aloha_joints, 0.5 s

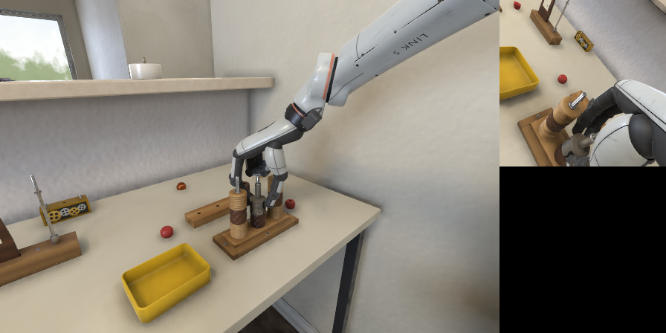R joints 19 -4 119 25 52 -84, 548 -52 95, 0 0 -100, 88 47 0, 31, tips 21 39 177, 34 91 178, 9 92 178, -14 57 92, -30 55 83. Torso joints 347. Base. Camera 186 276 360, 72 -60 -36, -65 -76 -1
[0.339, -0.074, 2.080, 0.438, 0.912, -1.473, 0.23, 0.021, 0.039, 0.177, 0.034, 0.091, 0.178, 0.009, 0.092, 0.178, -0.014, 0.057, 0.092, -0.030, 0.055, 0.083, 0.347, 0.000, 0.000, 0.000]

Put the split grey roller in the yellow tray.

[0.341, -0.095, 2.044, 0.389, 0.967, -1.443, 0.10, 0.023, 0.060, 0.171, 0.032, 0.080, 0.175, 0.008, 0.082, 0.175, -0.014, 0.058, 0.084, -0.030, 0.057, 0.076, 0.347, 0.000, 0.000, 0.000]
